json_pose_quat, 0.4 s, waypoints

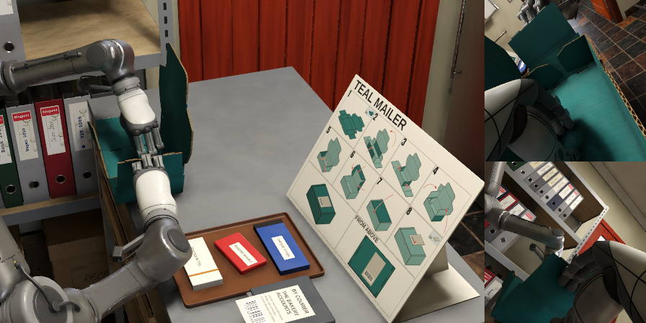R 480 -134 947, 37 77 -52, 15 50 85, 45, tips 14 20 134, 25 81 135, 7 81 135, -12 82 131. L 568 70 879, 7 -2 -100, 5 100 -2, 28, tips 15 -28 134, 25 -72 136, 6 -73 135, -11 -73 131. Base. Camera -71 -1319 1864, 46 70 -55, 83 -55 0
{"right": {"position": [0.480, -0.134, 0.947], "rotation": [0.127, 0.157, 0.858, 0.472], "gripper": 0.045, "thumb": [0.014, 0.020, 0.134], "index": [0.025, 0.081, 0.135], "middle": [0.007, 0.081, 0.135], "ring": [-0.012, 0.082, 0.131]}, "left": {"position": [0.568, 0.070, 0.879], "rotation": [0.035, 0.026, 0.999, -0.011], "gripper": 0.028, "thumb": [0.015, -0.028, 0.134], "index": [0.025, -0.072, 0.136], "middle": [0.006, -0.073, 0.135], "ring": [-0.011, -0.073, 0.131]}, "base": [0.000, 0.000, 0.000]}

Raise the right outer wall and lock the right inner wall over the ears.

{"right": {"position": [0.495, -0.085, 0.960], "rotation": [0.126, 0.159, 0.857, 0.473], "thumb": [0.013, 0.020, 0.134], "middle": [0.006, 0.081, 0.136]}, "left": {"position": [0.567, 0.071, 0.868], "rotation": [0.033, 0.026, 0.999, -0.019], "gripper": 0.031, "thumb": [0.015, -0.026, 0.135], "index": [0.025, -0.073, 0.136]}, "base": [0.000, 0.000, 0.001]}
